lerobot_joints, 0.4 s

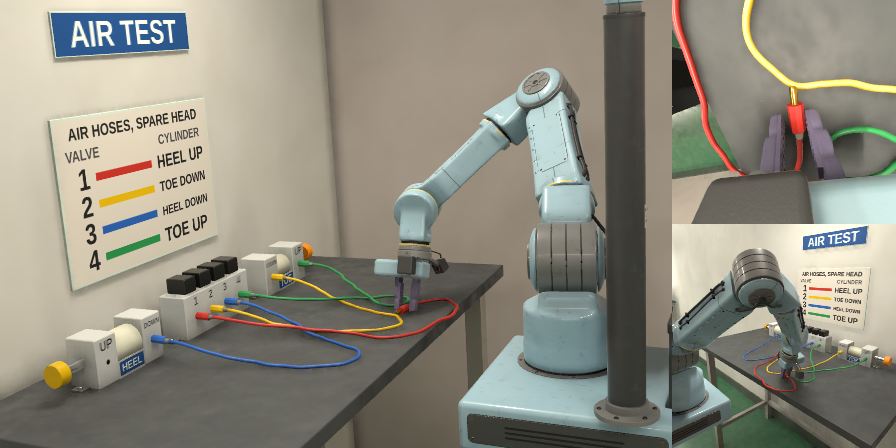R joints 78 53 65 128 -60 49 -82, 398 -145 836, 1 31 -95, 100 -5 -1, 21. Torso joints 469. Base. Camera -247 1396 1346, 45 -87 -20, -89 -45 -7
{"j1.pos": 78.5, "j2.pos": 52.8, "j3.pos": 65.4, "j4.pos": 128.0, "j5.pos": -59.7, "j6.pos": 48.9, "j7.pos": -82.0, "grip.pos": 29, "t1.pos": 469.0, "forward.pos": 0.0, "left.pos": 0.0, "turn_left.pos": 0.0}

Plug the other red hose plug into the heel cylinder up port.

{"j1.pos": 78.4, "j2.pos": 52.7, "j3.pos": 65.3, "j4.pos": 128.0, "j5.pos": -59.6, "j6.pos": 48.5, "j7.pos": -81.3, "grip.pos": 0, "t1.pos": 469.0, "forward.pos": 0.0, "left.pos": -0.2, "turn_left.pos": 0.0}
